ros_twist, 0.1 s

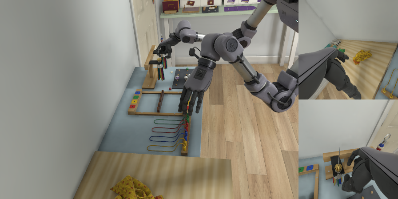R 595 -415 176, 31 27 -91, 59 -81 -4, 15, tips 16 25 108, 23 67 109, 5 44 74, -11 40 66, -27 38 59. L 560 267 330, 9 0 -100, -67 -74 -6, 96, tips 15 12 123, 26 -105 124, 5 -106 125, -16 -106 122, -40 -102 103. Base. Camera 711 1066 934, 0 -82 -58, -99 8 -11

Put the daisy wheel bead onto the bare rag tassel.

right_twist: {linear: {x: -0.172, y: -0.095, z: -0.079}, angular: {x: 0.14, y: -0.09, z: 0.31}}
right_gripper: {position: 0.015}
right_thumb: {thumb_x: 0.000, thumb_y: 0.000, thumb_z: 0.000}
right_index: {index_x: 0.000, index_y: 0.000, index_z: 0.000}
right_middle: {middle_x: 0.000, middle_y: 0.000, middle_z: 0.000}
right_ring: {ring_x: 0.000, ring_y: 0.000, ring_z: 0.000}
right_little: {little_x: 0.000, little_y: 0.000, little_z: 0.000}
left_twist: {linear: {x: 0.000, y: 0.000, z: 0.000}, angular: {x: 0.00, y: 0.00, z: 0.00}}
left_gripper: {position: 0.096}
left_thumb: {thumb_x: 0.000, thumb_y: 0.000, thumb_z: 0.000}
left_index: {index_x: 0.000, index_y: 0.000, index_z: 0.000}
left_middle: {middle_x: 0.000, middle_y: 0.000, middle_z: 0.000}
left_ring: {ring_x: 0.000, ring_y: 0.000, ring_z: 0.000}
left_little: {little_x: 0.000, little_y: 0.000, little_z: 0.000}
cmd_vel: {linear: {x: 0.000, y: 0.000}, angular: {z: 0.00}}
